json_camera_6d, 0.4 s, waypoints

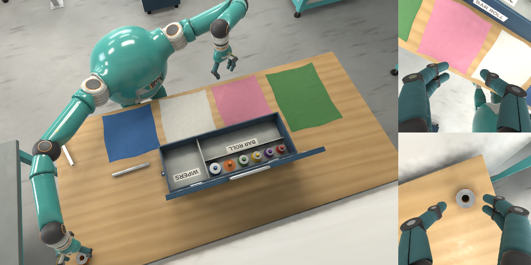R -480 490 1005, 0 68 74, -100 0 0, 68, tips 0 -43 145, 12 42 147, -12 42 147. L 115 -279 1164, 15 50 85, -74 63 -23, 58, tips 0 38 145, 12 -37 147, -12 -37 147. Base. Camera 1180, -2 -39 -92
{"right": {"position": [-0.480, 0.490, 1.005], "rotation": [0.000, 0.736, -0.677, -1.000, 0.003, 0.003], "gripper": 0.068, "thumb": [0.000, -0.043, 0.145], "index": [0.012, 0.042, 0.147], "middle": [-0.012, 0.042, 0.147]}, "left": {"position": [0.115, -0.279, 1.164], "rotation": [0.649, 0.597, -0.471, -0.745, 0.625, -0.234], "gripper": 0.058, "thumb": [0.000, 0.038, 0.145], "index": [0.012, -0.037, 0.147], "middle": [-0.012, -0.037, 0.147]}, "base": [0.000, 0.000, 0.000]}

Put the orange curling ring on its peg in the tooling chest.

{"right": {"position": [-0.481, 0.516, 1.042], "rotation": [0.001, 0.734, -0.679, -1.000, 0.004, 0.003], "gripper": 0.068, "thumb": [0.000, -0.043, 0.146], "index": [0.012, 0.042, 0.147], "middle": [-0.012, 0.042, 0.147]}, "left": {"position": [0.115, -0.279, 1.164], "rotation": [0.650, 0.597, -0.470, -0.745, 0.625, -0.234], "gripper": 0.057, "thumb": [0.000, 0.038, 0.145], "index": [0.012, -0.037, 0.146], "middle": [-0.012, -0.036, 0.147]}, "base": [0.000, 0.000, 0.000]}
